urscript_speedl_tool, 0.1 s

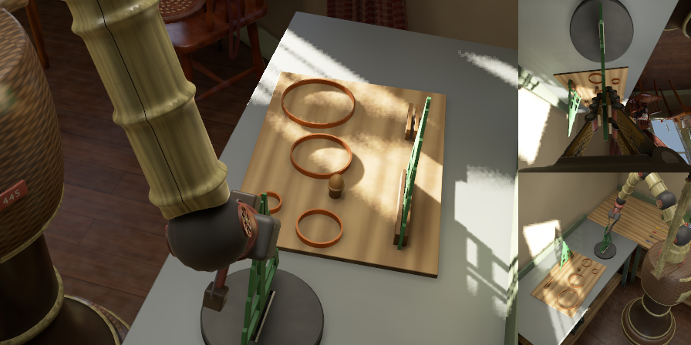R 13 733 640, 21 74 64, -95 0 30, 5. Camera 963, 1 70 72, 100 -1 0

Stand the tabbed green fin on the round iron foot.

speedl(in_tool([-0.002, -0.003, 0.015, 0.01, 0.05, -0.01]), a=5)
rq_move(255)
